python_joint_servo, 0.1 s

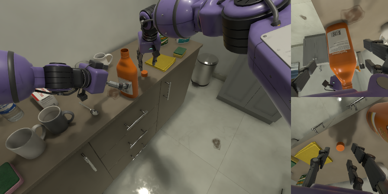R joints 122 38 -103 50 -77 60 -146, 824 -61 898, 28 3 -96, -9 100 0, 58. L joints 105 78 -93 116 -151 23 -113, 669 79 926, 63 -52 -57, 64 77 -1, 128. Torso joints 395. Camera 193 -6 1318, 68 -5 -73, -7 -100 0
right.servo_j([2.125, 0.660, -1.792, 0.881, -1.347, 1.048, -2.555])
right.gripper.move(0.058)
left.servo_j([1.826, 1.369, -1.620, 2.030, -2.641, 0.399, -1.967])
left.gripper.move(0.128)
torso.move(0.395)

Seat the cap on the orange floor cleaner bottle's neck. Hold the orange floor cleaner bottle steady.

right.servo_j([2.104, 0.617, -1.790, 0.820, -1.359, 1.020, -2.574])
left.servo_j([1.801, 1.365, -1.599, 2.028, -2.673, 0.397, -1.955])
